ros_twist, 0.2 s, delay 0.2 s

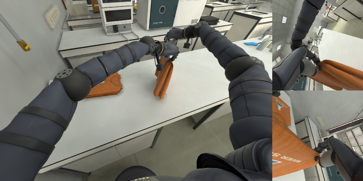R 777 -426 352, 56 -8 -83, 58 75 32, 0, tips 12 40 123, 26 52 124, 10 57 129, -13 47 122, -27 49 109. L 584 -344 353, 43 -38 -82, 11 92 -37, 1, tips 15 -38 125, 21 -54 126, 9 -54 128, -13 -47 122, -28 -49 109. Base. Head -15 48. Camera 127 -21 673, 65 -17 -74, -26 -97 0

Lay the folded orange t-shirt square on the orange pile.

right_twist: {linear: {x: 0.000, y: 0.000, z: 0.000}, angular: {x: 0.00, y: 0.00, z: 0.00}}
right_gripper: {position: 0.000}
right_thumb: {thumb_x: 0.000, thumb_y: 0.000, thumb_z: 0.000}
right_index: {index_x: 0.000, index_y: 0.000, index_z: 0.000}
right_middle: {middle_x: 0.000, middle_y: 0.000, middle_z: 0.000}
right_ring: {ring_x: 0.000, ring_y: 0.000, ring_z: 0.000}
right_little: {little_x: 0.000, little_y: 0.000, little_z: 0.000}
left_twist: {linear: {x: 0.000, y: 0.000, z: 0.000}, angular: {x: 0.00, y: 0.00, z: 0.00}}
left_gripper: {position: 0.000}
left_thumb: {thumb_x: 0.000, thumb_y: 0.000, thumb_z: 0.000}
left_index: {index_x: 0.000, index_y: 0.000, index_z: 0.000}
left_middle: {middle_x: 0.000, middle_y: 0.000, middle_z: 0.000}
left_ring: {ring_x: 0.000, ring_y: 0.000, ring_z: 0.000}
left_little: {little_x: 0.000, little_y: 0.000, little_z: 0.000}
cmd_vel: {linear: {x: 0.024, y: 0.000}, angular: {z: 0.11}}
head: {pan: 0.00, tilt: 0.00}
